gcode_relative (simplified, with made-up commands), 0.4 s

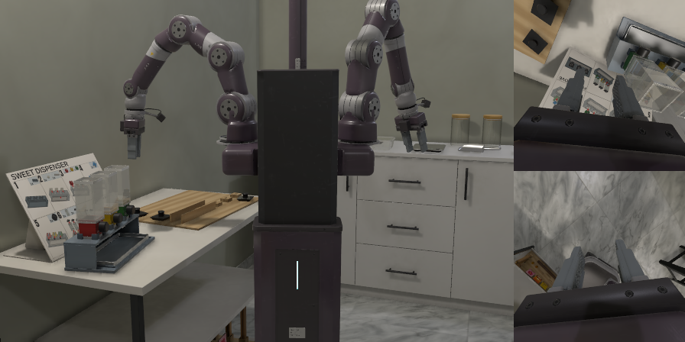R 284 -413 290, 13 -28 -95, -71 -70 11, 48. L 180 556 283, -2 7 -100, -100 -3 2, 44. Base. Camera -1736 4 592, 98 7 -19, 7 -100 -1

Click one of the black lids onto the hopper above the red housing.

T1 G91 G1 X0.4 Y0.2 Z0.0
T2 G91 G1 X70.3 Y-15.0 Z-58.5 A3.0 B0.0 C7.7 S43.5
